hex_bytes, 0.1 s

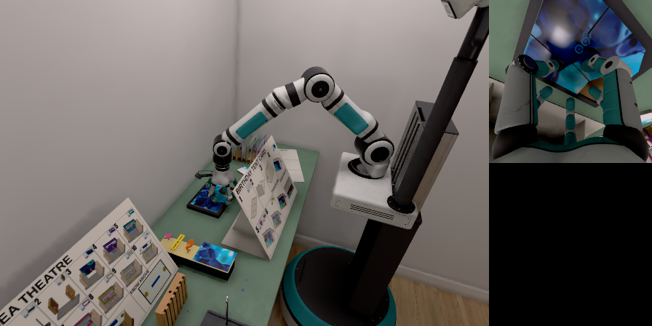R -60 804 959, 0 100 0, 67 0 75, 69, tips 0 -43 147, 40 -13 147, 25 34 147, -25 34 147, -40 -13 146. Base. Camera 841, 2 55 84, 100 -4 0

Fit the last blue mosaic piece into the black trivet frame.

8008008008008008008B9800800800800800800800800800800800800800800800800800800
